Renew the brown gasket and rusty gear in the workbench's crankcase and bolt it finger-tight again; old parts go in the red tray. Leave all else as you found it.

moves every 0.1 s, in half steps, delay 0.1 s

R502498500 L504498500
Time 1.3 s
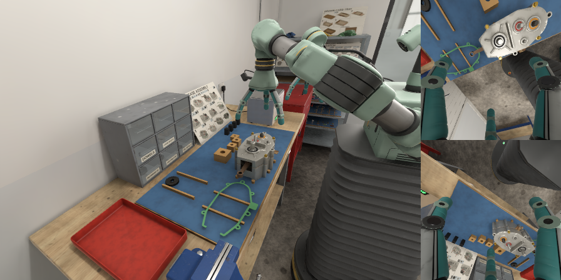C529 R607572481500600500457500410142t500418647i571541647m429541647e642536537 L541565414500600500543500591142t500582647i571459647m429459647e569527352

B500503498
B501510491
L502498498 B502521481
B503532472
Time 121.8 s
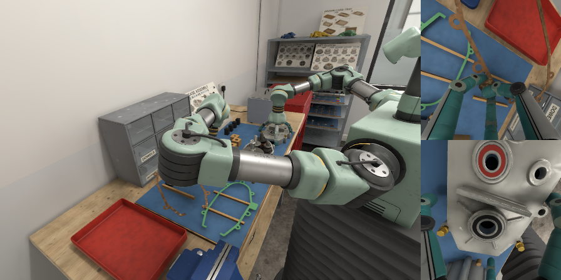C529 R584633499501600502571500430142t500401636i586549635m415549636e651555489 L480608387468593480420462453011t500491627i514492647m486492647e486553329

L399516452500464500500
L398516454500464500500
L401514452500464500500
L401516452500464500500
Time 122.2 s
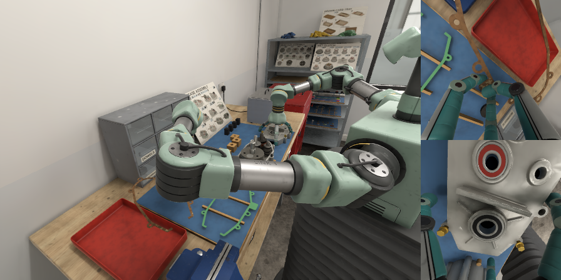C529 R584633499501600502571500430142t500401636i586549635m415549636e651555489 L460612378475593473434463435011t500492627i514492647m486492647e486557323

L401514452500466502500
L400514454500466502500
L404514454500466502500
L414512459500470500500
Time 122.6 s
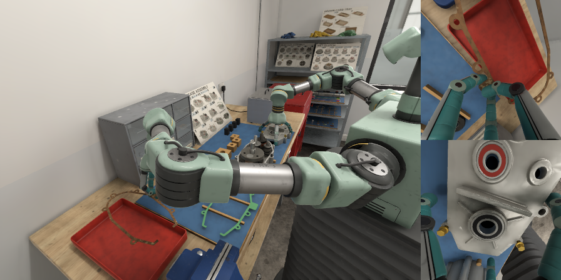C529 R584633499501600502571500430142t500401636i586549635m415549636e651555489 L445615370481593469447463424011t500492627i514492647m486492647e485558324

L434508468500476500500
L457504479500484502500
L481500489500492502500
hold
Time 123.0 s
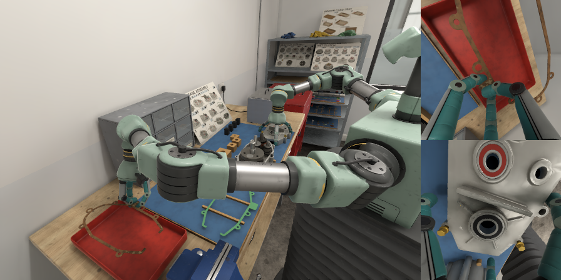C529 R584633499501600502571500430142t500401636i586549635m415549636e651555489 L432617364487593466459464416011t500491627i514492647m486492647e485560329

hold
hold
hold
hold
L506496502
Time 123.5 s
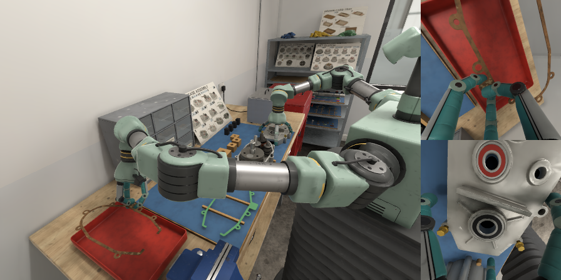C529 R584633499501600502571500430142t500401636i586549635m415549636e651555489 L431617364487593466460463416011t500491627i514492647m486492647e485561329

L508496502
L508494502
hold
hold
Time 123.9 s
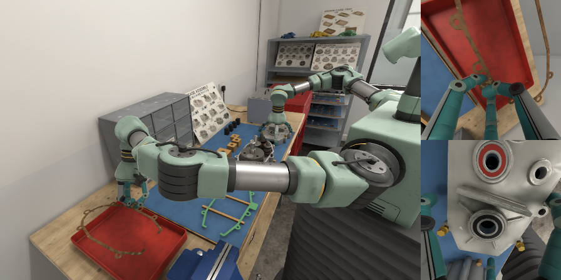C529 R584633499501600502571500430142t500401636i586549635m415549636e651555489 L431617364487593466460463416011t500492627i514492647m486492647e485560329

hold
L504506500504500498500
L504518498508500496500
L504540496516500495500
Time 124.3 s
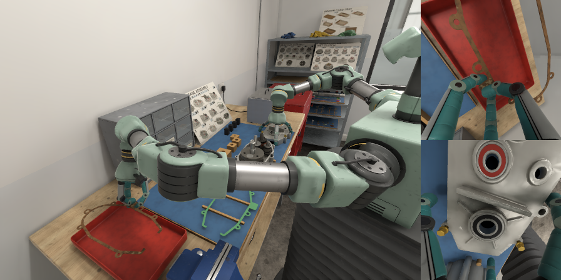C529 R584633499501600502571500430142t500401636i586549635m415549636e651555489 L431618364487593467460464415011t500492627i514492647m486492647e485560329

L506554494523500491500
L504556494522500493500
L504550496516500493500
L504544498510500497500
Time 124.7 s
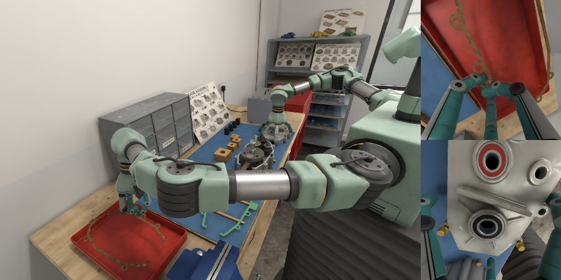C529 R584633499501600502571500430142t500401636i586549635m415549636e651555489 L432627364491597478459476412011t500491627i514492647m486492647e484566324

R504498500 L504538500
L504534498
L504528498
L504520498
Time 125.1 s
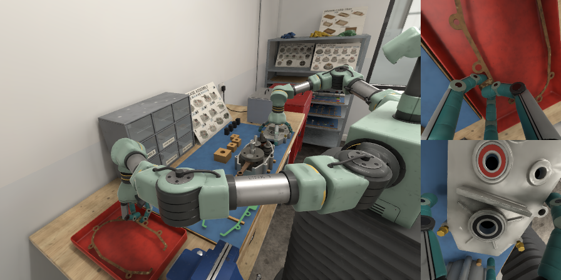C529 R584633499501600502571500430142t500401636i586549635m415549636e651555489 L432634364492598481459479411011t500491627i514492647m486492647e484570323

L504512498
L504504500
hold
hold
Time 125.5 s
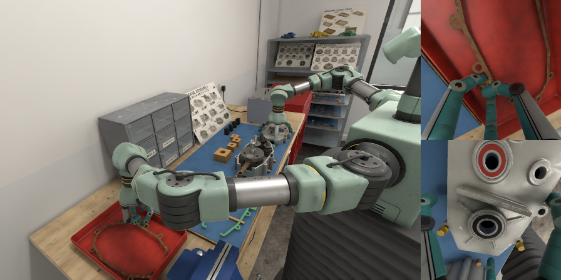C529 R584633499501600502571500430142t500401636i586549635m415549636e651555489 L432637364492598481459479411011t500492627i514492647m486492647e484572323

hold
hold
Lt500501501i501499500m499499500
hold
hold
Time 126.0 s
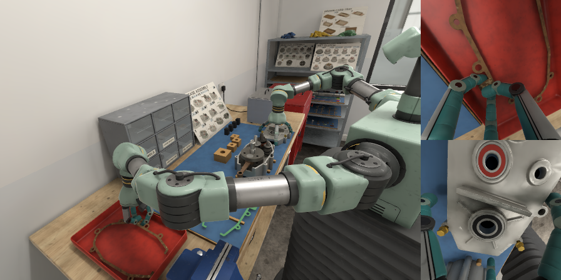C529 R584633499501600502571500430142t500401636i586549635m415549636e651555489 L432637364492598481459479411011t500492627i514492647m485492647e484572323

Li501500500m499500500
Li501500500m499500500
hold
Li501499500
Lt500499500m499499500
hold
Lt500499501i501499500
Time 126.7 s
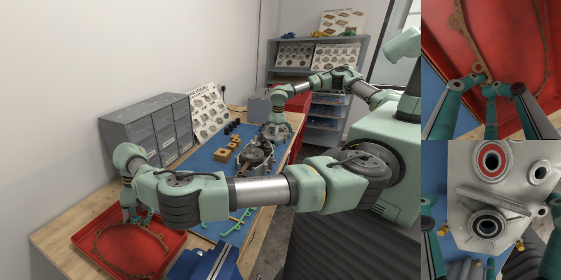C529 R584633499501600502571500430142t500401636i586549635m415549636e651555489 L432637364492598481459479411015t500492628i516490648m483491647e484572323

Lt500500501m499499500
Li501500500
Li501500500
Lt500500499i503499499m498498499
Lt500501500
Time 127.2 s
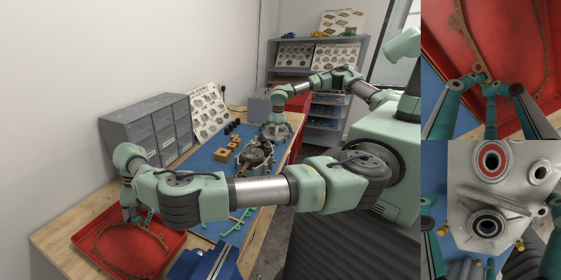C529 R584633499501600502571500430142t500401636i586549635m415549636e651555489 L432637364492598481459479411017t500492629i518490647m482490647e484572323

Lm498498500
Lt500500499i502499499m497498499
Li503498500m497498500
Li503498500m497498500
Li504498500m496498500
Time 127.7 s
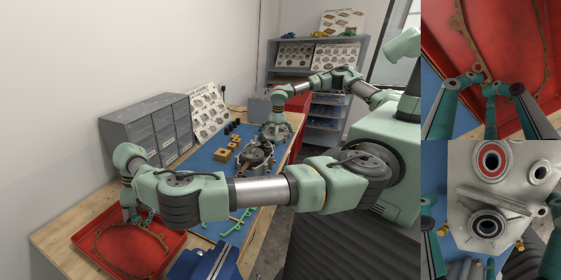C529 R584633499501600502571500430142t500401636i586549635m415549636e651555489 L432637364492598481459479411021t500492628i520488646m479488646e484572323

Li504498500m496498500
Li504498500
hold
Lt500500501
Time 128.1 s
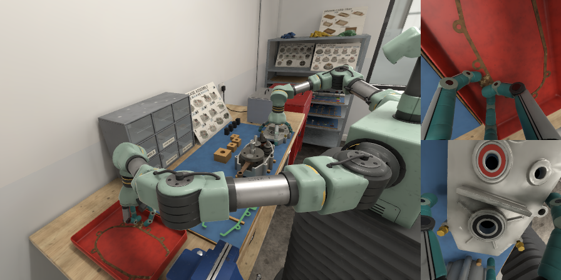C529 R584633499501600502571500430142t500401636i586549635m415549636e651555489 L432637364492598481459479411028t500492627i525486646m475485646e484572323

L502488498
L502478498t500500501
L502462498t500500501
L504450500t500500502
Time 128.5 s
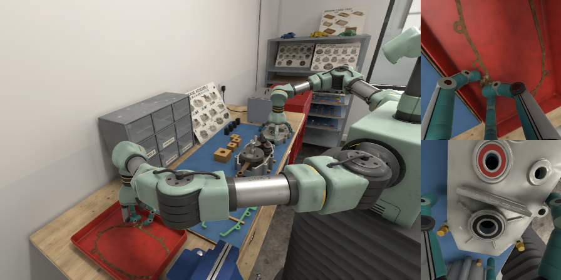C529 R584633499501600502571500430142t500401636i586549635m415549636e651555489 L432634364492598481459480411030t500492629i526485646m474485646e484571323

L504436500
L504428500
L504434500t500501499
L504448498t500501500
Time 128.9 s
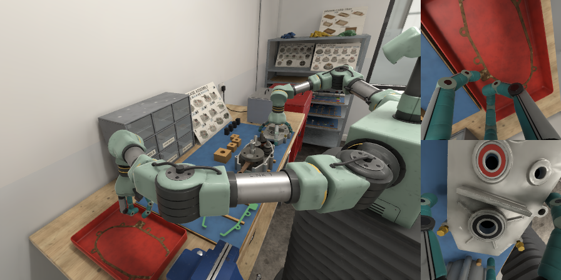C529 R584633499501600502571500430142t500401636i586549635m415549636e651555489 L432624364492598481459480411029t500492630i526485646m474485646e485566323

L502470498
Lt500500499
Lt500500499
hold
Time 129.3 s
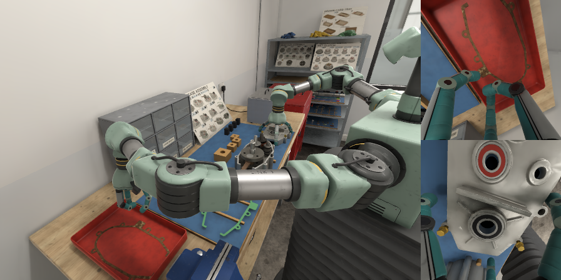C529 R584633499501600502571500430142t500401636i586549635m415549636e651555489 L432620364492598481459479411029t500493629i526485646m474485646e485564323

Lt500499499
L506496500t500507506i493504500m507504500
L516494509500508500500t500535517i500499500m499500500
L527490520500518498500t500538516i506496500m494496500
L550484539498536496500t500533510
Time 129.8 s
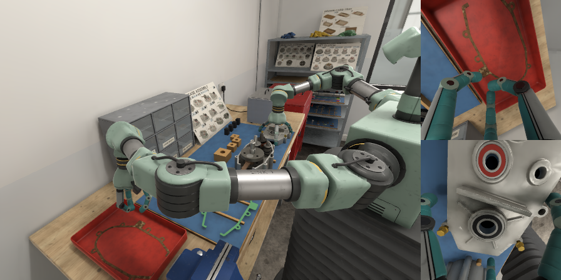C529 R584633499501600502571500430142t500401636i586549635m415549636e651555489 L433620365492598481455479413036t500520644i525485647m475485646e485564323

L573478558498554494500t500516503i506497500
L594474576498568494500
L603472584500576492500t500503500
L607472588500580492500m499500500
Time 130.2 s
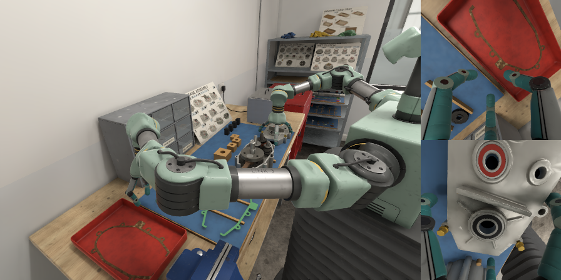C529 R584633499501600502571500430142t500401636i586549635m415549636e651555489 L447617377489598484427481435055t500535647i531482647m469482646e485561323

L607472588499580490500
L605472588499580490500
L605470588499580490500
L607470588501580490500
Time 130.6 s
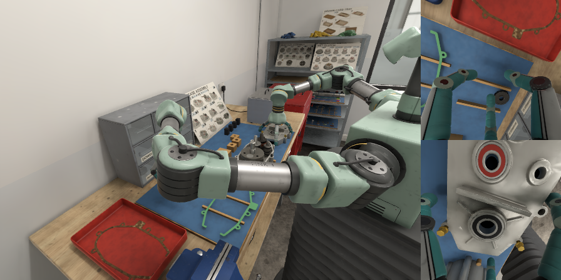C529 R584633499501600502571500430142t500401636i586549635m415549636e651555489 L464612392487599489404485476056t500536647i531482647m469482646e485558330

L607470588501582490500
L607472586501580490500
L605472588499580490500
L605472588499580490500
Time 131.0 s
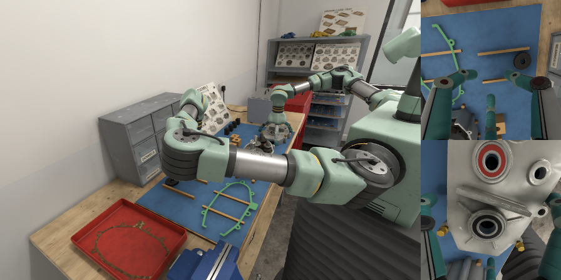C529 R584633499501600502571500430142t500401636i586549635m415549636e651555489 L480608406488599494402490518056t500536647i531482647m469482646e485555338

L605470588499580490500
L605470588501580490500
L605470588501580490500
L605472588501582490500
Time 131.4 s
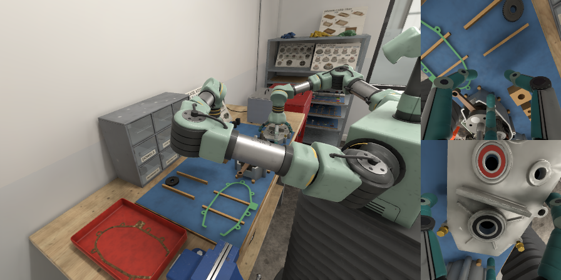C529 R584633499501600502571500430142t500401636i586549635m415549636e651555489 L498604422492600497421495561056t500536647i531482647m469482646e488550352

L605472588501582490500
L607474586501580490500
L607476584501580490500
L612480581500580492500
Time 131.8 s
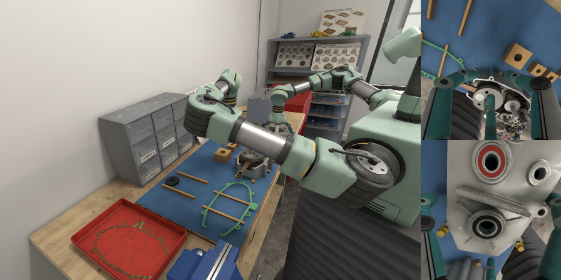C529 R584633499501600502571500430142t500401636i586549635m415549636e651555489 L516600437497600500459499591056t500536647i531482647m469482646e495546368

L614484575500582494500
L618490569500582498500
L619496563500582498500
L617500557502578500500
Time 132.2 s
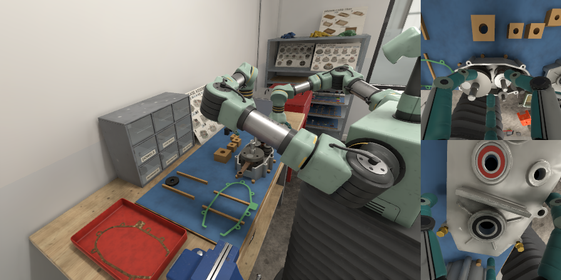C529 R584633500501600502571500430142t500401636i586549635m415549636e651555489 L535597451500600500506501600056t500536647i531482647m469482646e505543385

L607500550502570498500
L584500537502556500500
L559498525500538500500
L529498512502520500500
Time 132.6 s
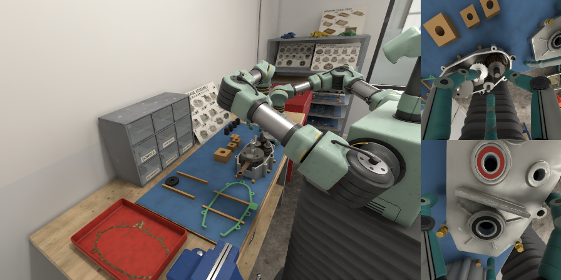C529 R585634500501600501571500430142t500401636i586549635m415549636e651555489 L553598460500600500545500589056t500536647i531482647m469482646e517542397

hold
hold
hold
hold
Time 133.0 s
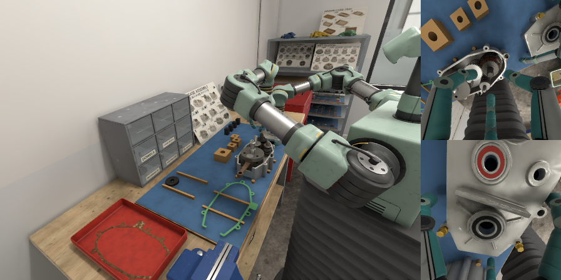C529 R584633500501600501571500430142t500401636i586549635m415549636e651555489 L555598461500600500550500587056t500536647i531482647m469482646e520541400

L500498496
L498500494
hold
hold
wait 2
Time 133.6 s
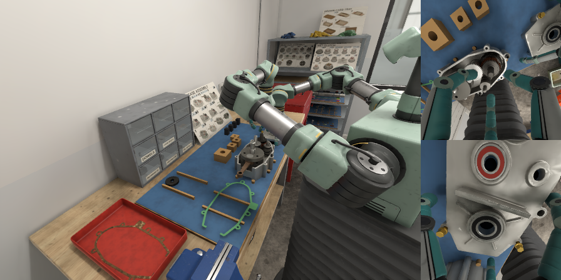C529 R584633500501600501571500430142t500401636i586549635m415549636e651555489 L555598461500600500550500587056t500536647i531482647m469482646e519541399

L500510496
L500524496
L498548494
L498562496498500498500
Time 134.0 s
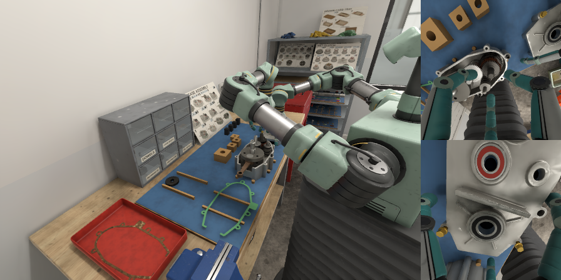C529 R585633500501600501571500430142t500401636i586549635m415549636e651555489 L555602460500600500550500587056t500536647i531482647m469482646e518544400

L498564496
L500554496
L500540496
L500532496
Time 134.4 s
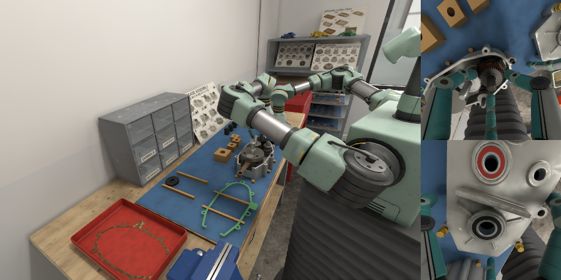C529 R584634500501600501571500430142t500401636i586549635m415549636e651555489 L555612460500600499550500587056t500536647i531482647m469482646e517550401

L500518496
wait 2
L500498496
hold
Lt500495500i496502500m503502500
L498498498t500487500i490506500m510506500
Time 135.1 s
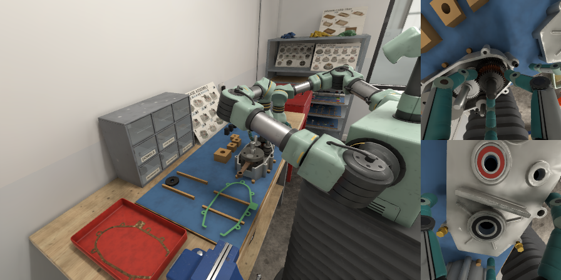C529 R584633500501600501571500430142t500401636i586549635m415549636e651555489 L555615460501600499550500587056t500536647i531482647m469482646e516552401

Li490506500m510506500
Lt500495500i490506500m510506500
Lt500496498i497502498m503502498
Lt500492496i492505496m508505496
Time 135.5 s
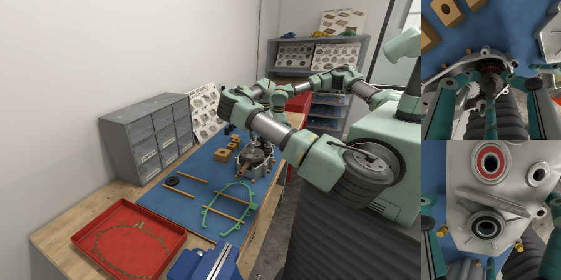C529 R585633500501600501571500430142t500401636i586549635m415549636e651555489 L555615460501600499550500587043t500529648i525486648m474485648e516552401

Lt500487494i487507493m513507493
hold
hold
Lt500488496i488508495m513508495
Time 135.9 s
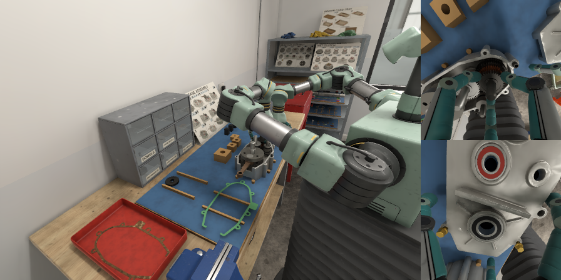C529 R584634500501600501571500430142t500401636i586549635m415549636e651555489 L555615460501600499550500587041t500529646i524486646m475486646e516552401

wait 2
L500486496
L500472496
L500448496
L498432496
L498422496
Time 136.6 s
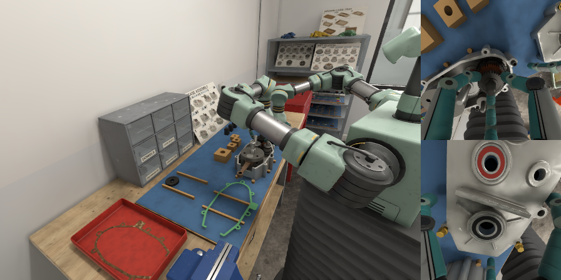C529 R584634500501600501571500430142t500401636i586549635m415549636e651555489 L555612460501600499550500587041t500529647i525486646m475486646e517550401

L494420494
L479434487
L455452475
L426476460
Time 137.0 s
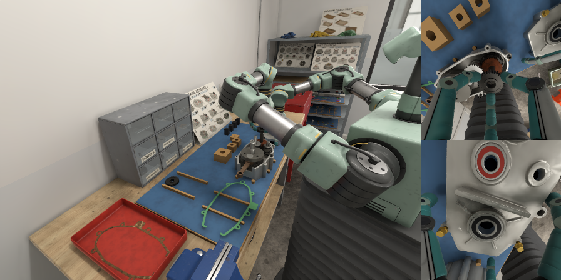C529 R584633500501600501571500430142t500401636i586549635m415549636e651555489 L554599460500600500550500587041t500529647i525486646m475486646e518542399

L403492448
L391504442
L391512442
L397522442
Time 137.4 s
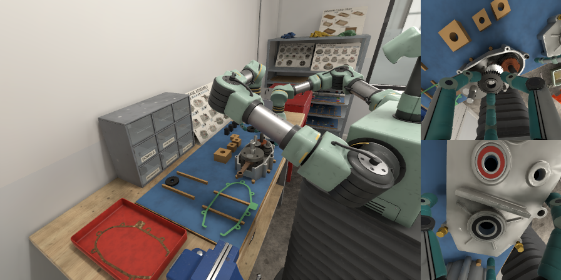C529 R584633500501600501571500430142t500401636i586549635m415549636e651555489 L537597452501600500550500587041t500528646i525486646m475486646e507541385

L401534442
L405550440
L409560441
L413570441e451554439
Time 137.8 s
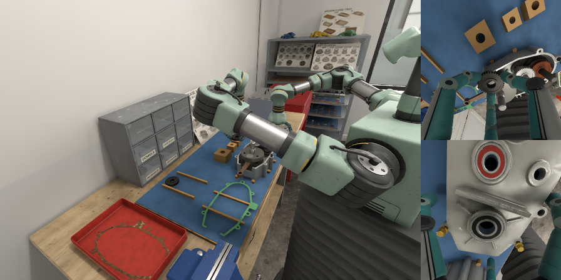C529 R584633500501600501571500430142t500401636i586549635m415549636e651555489 L520604442501600500550500587041t500528646i525486646m475486646e497546373

L417574443
L423572445
L433566450
L450548461500500502500
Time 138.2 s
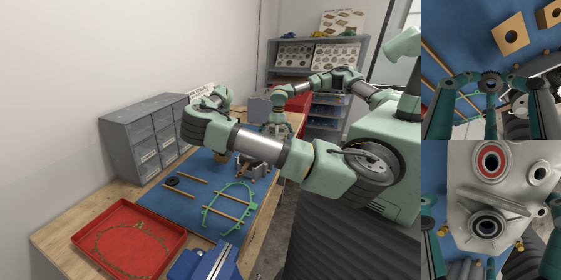C529 R584633499501600501571500430142t500401636i586549635m415549636e651555489 L507615434501600500550500587041t500528646i525486646m475486646e491552365

L467532474
L485514487
hold
L500498498
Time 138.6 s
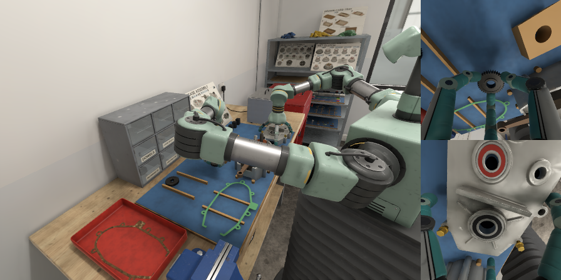C529 R584633499501600502571500430142t500401636i586549635m415549636e651555489 L500623428500600499550500587041t500528646i525486646m475486646e488557359

hold
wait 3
L504494500
hold
hold
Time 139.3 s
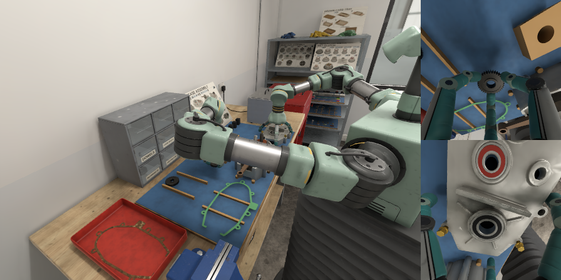C529 R584633499501600502571500430142t500401636i586549635m415549636e651555489 L499623428500600499550500587041t500528646i525486646m475486646e488557359

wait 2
L502506498
L502518498
L502536498502500500500
L502548498
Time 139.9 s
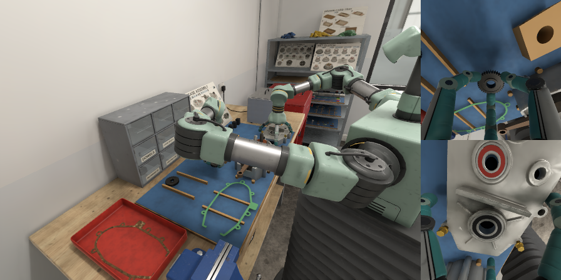C529 R584633499501600502571500430142t500401636i586549635m415549636e651555489 L500624429500600500550500587041t500528646i525486646m475486646e488558359

L502550498
L502540498
L502530498
L502520498
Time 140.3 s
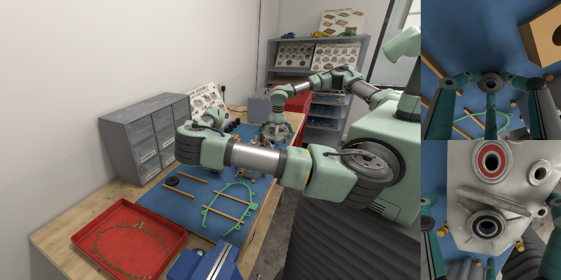C529 R584633499501600502571500430142t500401636i586549635m415549636e651555489 L500632429500600500550500587041t500528646i525486646m475486646e488562359

L502512498
hold
hold
hold
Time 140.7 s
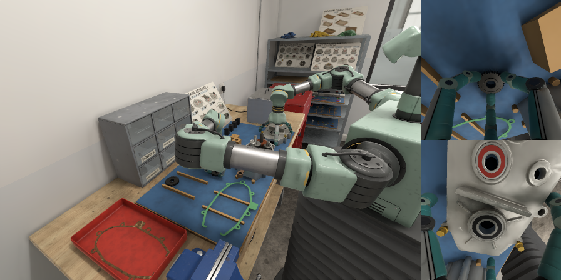C529 R584633499501600502571500430142t500401636i586549635m415549636e651555489 L500635429500600500550500587041t500528646i525486646m475486646e488564360

Lt500494499i494504498m507505498
Lt500501500i499500500m501500500
Lt500501500i501499500m499499500
Lt500503500i502499500m498499500
Lt500503500i503498500m497498500
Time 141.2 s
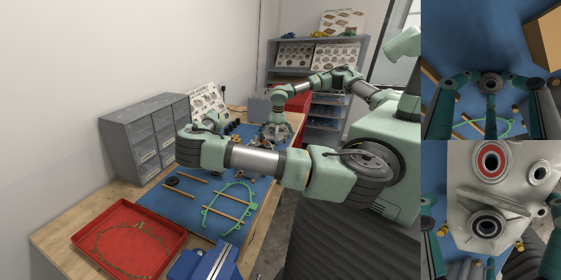C529 R584633499501600502571500430142t500401636i586549635m415549636e651555489 L500635429500600500550500587046t500531647i526485647m473485646e488564360

Lt500507500i506497500m493496500
L502498498i506497500m495497500
hold
hold
